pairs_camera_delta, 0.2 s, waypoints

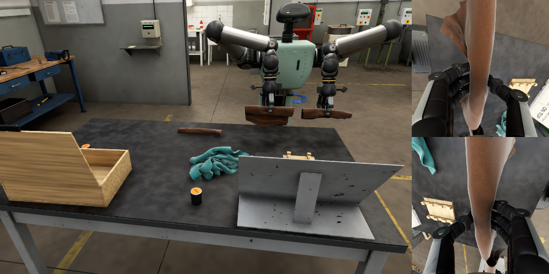R 324 -139 1335, 3 98 22, 4 -22 98, 20, tips 0 -17 143, 23 20 147, 0 21 147, -23 21 147. L 615 -124 1338, 1 98 21, -5 21 -98, 19, tips 0 16 143, 23 -22 146, 0 -21 146, -23 -19 146. Base. Camera 666, -3 -89 -46

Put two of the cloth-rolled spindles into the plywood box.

R: position x=+1 y=-2 z=+0 grip=-15 thumb thumb_x=+0 thumb_y=+25 thumb_z=-13 index index_x=+0 index_y=-16 index_z=-6 middle middle_x=+0 middle_y=-16 middle_z=-6 ring ring_x=+0 ring_y=-17 ring_z=-6 | L: position x=+1 y=-2 z=+0 grip=-15 thumb thumb_x=+0 thumb_y=-23 thumb_z=-12 index index_x=+0 index_y=+15 index_z=-5 middle middle_x=+0 middle_y=+14 middle_z=-5 ring ring_x=+0 ring_y=+13 ring_z=-4 | base forward=+0 left=-2 turn_left=-0.1
